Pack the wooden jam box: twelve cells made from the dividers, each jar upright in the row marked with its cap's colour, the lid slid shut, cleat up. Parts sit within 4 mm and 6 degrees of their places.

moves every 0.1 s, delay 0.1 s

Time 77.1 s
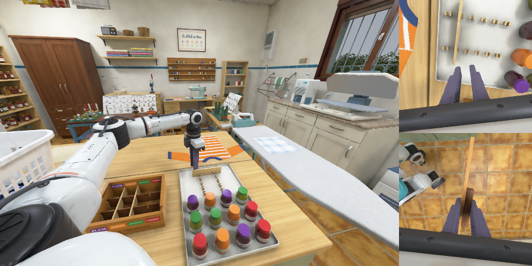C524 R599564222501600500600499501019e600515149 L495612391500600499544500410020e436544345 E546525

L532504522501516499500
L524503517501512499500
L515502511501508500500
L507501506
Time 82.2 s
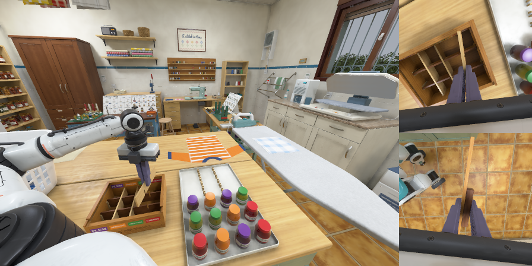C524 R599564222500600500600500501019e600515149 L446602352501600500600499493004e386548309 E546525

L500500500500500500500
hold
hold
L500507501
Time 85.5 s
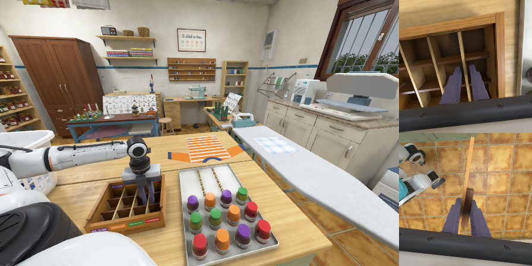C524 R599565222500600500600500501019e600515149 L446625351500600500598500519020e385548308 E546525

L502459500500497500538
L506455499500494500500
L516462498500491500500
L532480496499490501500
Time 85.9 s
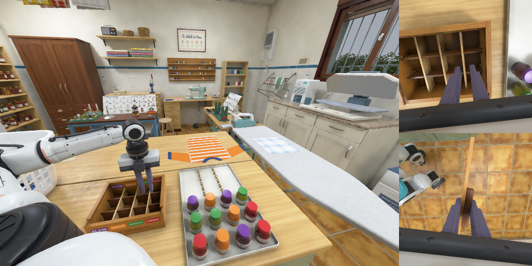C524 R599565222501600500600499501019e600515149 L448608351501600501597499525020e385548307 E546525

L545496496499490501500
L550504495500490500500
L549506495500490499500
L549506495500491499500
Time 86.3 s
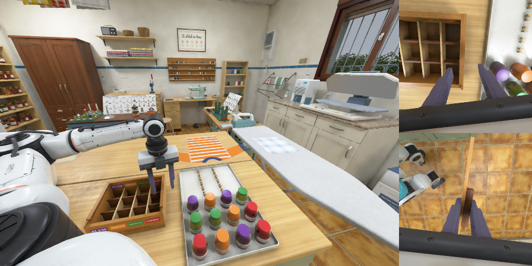C524 R599565222501600499600499501019e600515149 L467606349500600500592500539058e395545321 E546525

L548506495500491499500
L547506495500491500500
L540505496500492500500e534495522
L528504497500495499500e524495513
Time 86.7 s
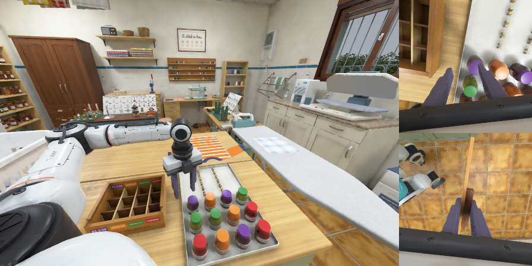C524 R599565222501600500600499501019e600515149 L487609347499600500586501552058e411544335 E546525

L516502498500497499500
L507501499
hold
hold
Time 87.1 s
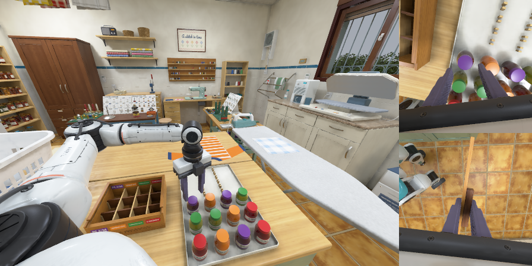C524 R599565222500600500600500501019e600515149 L493610346500600500583501555058e419543339 E546525

L500504500
L500510500
L500518500
L500523500
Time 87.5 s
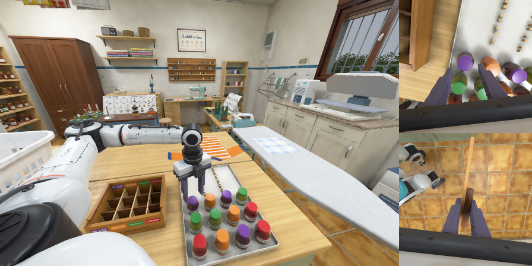C524 R599565222500600500600500501019e600515149 L494613346500600500584500555058e419544339 E546525

L500521499500500499500
L500514500
L500506500
L500502500
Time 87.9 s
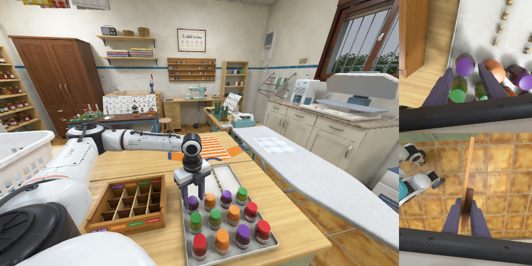C524 R599565222500600500600500501019e600515149 L494621346500600500584500555058e419546339 E546525

hold
L499500500500500500460
L500500500500500500460
L500500500500500500460
L500500500500500500460
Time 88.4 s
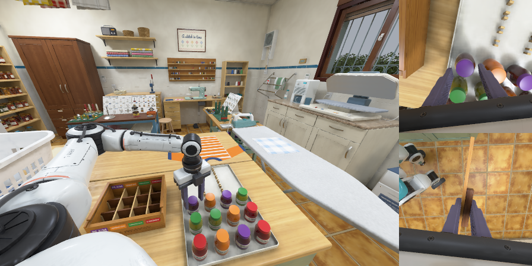C524 R599565222500600500600500501019e600515149 L493621346501600500584500555049e419546339 E546525

L500500500500500500490
L500500500500500500490
L500498500500500500490
L500492500
L500483500
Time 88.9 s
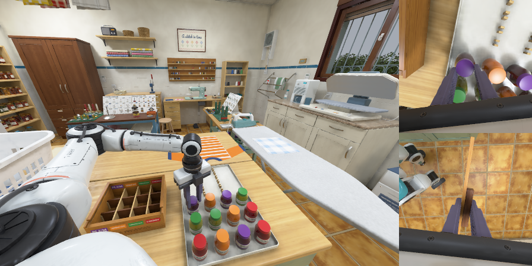C524 R599565222500600500600500501019e600515149 L493620346501600500584500555038e419546339 E546525

L500470500
L499457500500498500500
L495452501500496500500
L487455502500495501500
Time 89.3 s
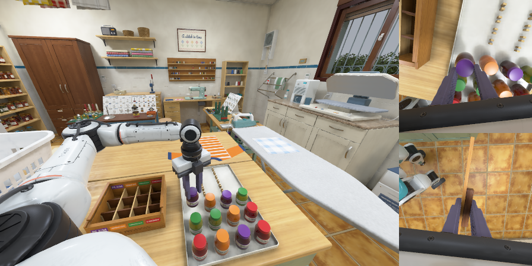C524 R599565222500600500600500501019e600515149 L493606346501600500582499557038e418544339 E546525

L472469503500494501500
L458483505500493500500
L450494506500493500500
L448499506500494500500
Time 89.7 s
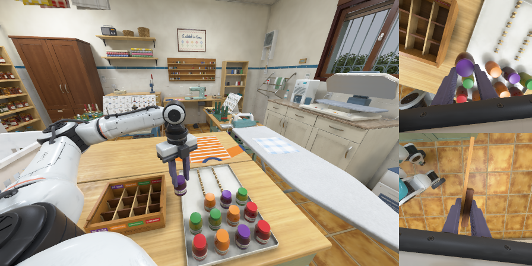C524 R599565222500600500600500501019e600515149 L479594348501600500577499564038e409543333 E546525

Re499500500 L449501507500494501500e466513468
L449501507500494501500
L449500507500494501500
L449501506500494501500
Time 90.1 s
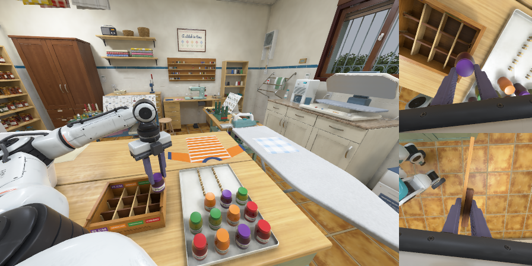C524 R599565222500600500600500501019e600515149 L457594351501600500571499571038e393547319 E546525

L449501506500494501500e478499466
L449501506500494500500e481488466
Re500500499 L449500507500494500500e483482466
L449500507500494501500e487483469
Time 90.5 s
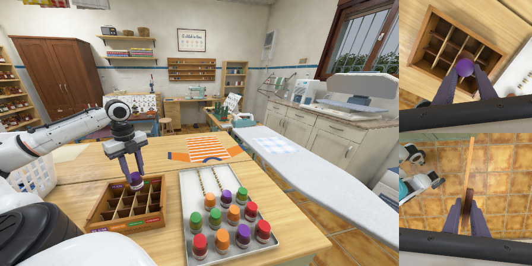C524 R599565222500600500600500501019e600515149 L434594354501600500564499577038e383547304 E546525

L450500506500495501500e491481473
L454500506501495501500e493487477
L466499505501496501500e496496486
L479500503500497500500e498499493
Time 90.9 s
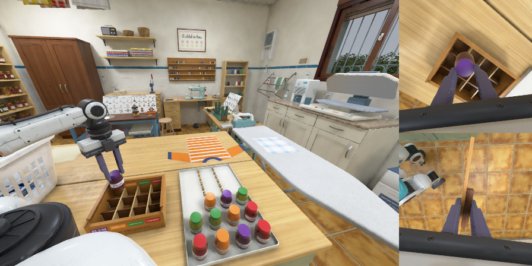C524 R599565222500600500600500501019e600515149 L414595357501600500557499582038e379540292 E546525

L490500501
hold
hold
hold
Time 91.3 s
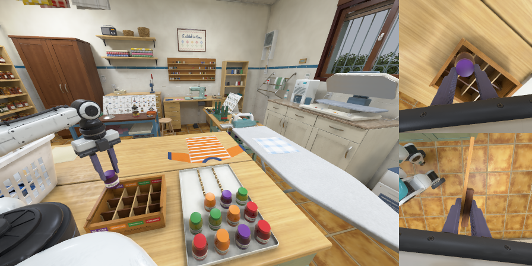C524 R599565222501600500600499501019e600515149 L410595357501600500556500583038e378540290 E546525

L499508501
L499517501
L498524501500500501500
L497527502
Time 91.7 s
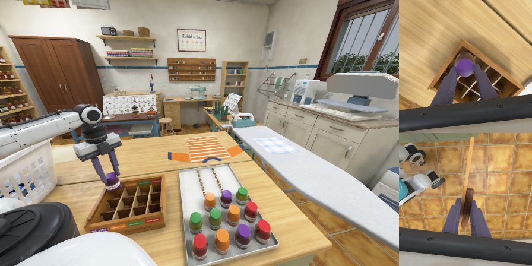C524 R599565222500600500600500501019e600515149 L410600357501600500556500583038e378540290 E546525

L497525502
L499521501
L500523500
L500526499e500506501
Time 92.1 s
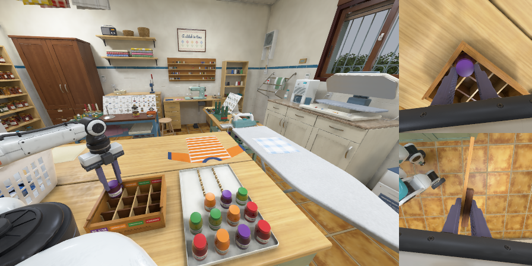C524 R599565222500600500600500501019e600515149 L409611358500600500556500583038e378540290 E546525

L500523500
L501516500
L500507499
L500501500
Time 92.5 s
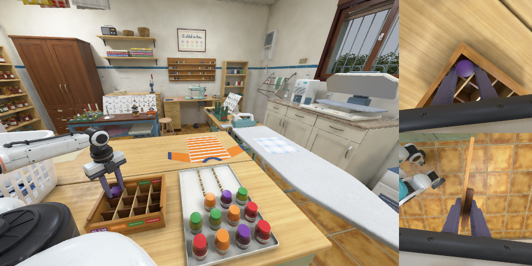C524 R599565222500600500600500501019e600515149 L409620358500600500556500583038e378542290 E546525

hold
hold
L500500500
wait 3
L500500500500500500510
L500500500500500500506
hold
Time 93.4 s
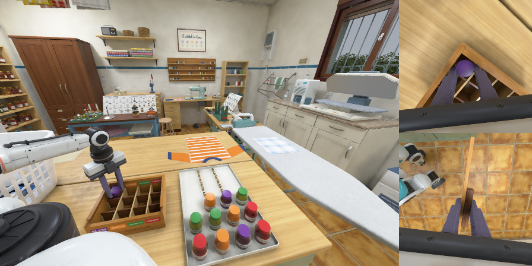C524 R599565222500600500600500501019e600515149 L409619358500600500556500583038e378542290 E546525

hold
L500497501
L500490500
L502479499
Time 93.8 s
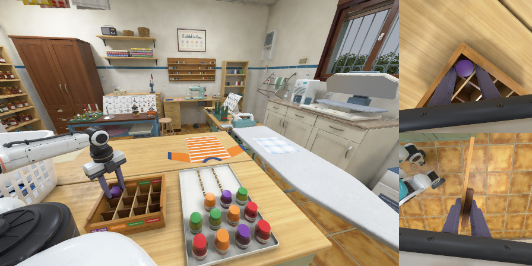C524 R599565222500600500600500501019e600515149 L409618358500600500556500583044e378542290 E546525

L504464497
L513461494
L531476488e501499504
L547492484e502503510
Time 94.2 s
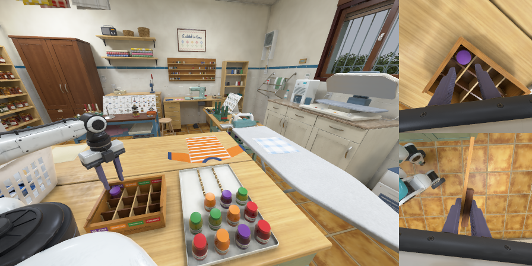C524 R599565222501600500600499501019e600515149 L413605356500600501556499583044e378540289 E546525

L553500483e504502516
L553503482e507502522
L552505482
L552504482
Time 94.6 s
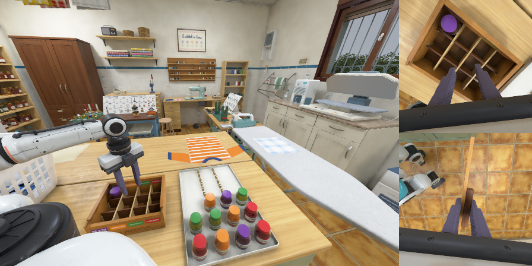C524 R599565222501600500600499501019e600515149 L436605348499600501556500583044e380541296 E546525

L553504481
L553504482
L553504482
L552504482
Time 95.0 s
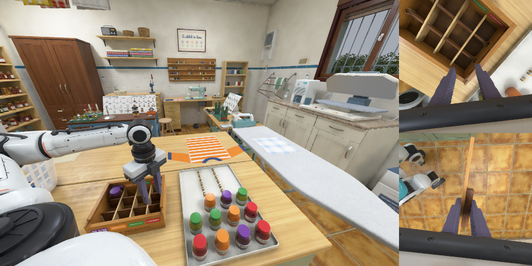C524 R599565222501600500600499501019e600515149 L459607340499600500556500583044e387541311 E546525

L552504481
L544504483
L523502491
L506500498
